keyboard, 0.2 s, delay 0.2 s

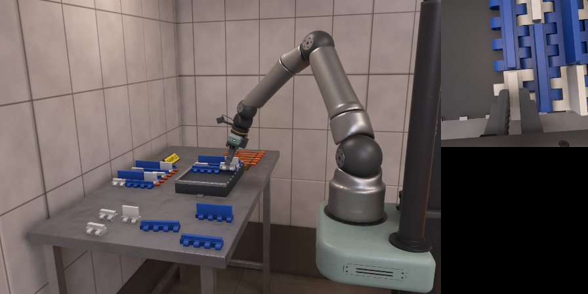R 22 416 1427, -33 94 9, 27 0 96, 11. Base. Camera 507, -1 24 97, 100 2 0

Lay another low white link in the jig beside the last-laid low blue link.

> f3 s1 e1 x11
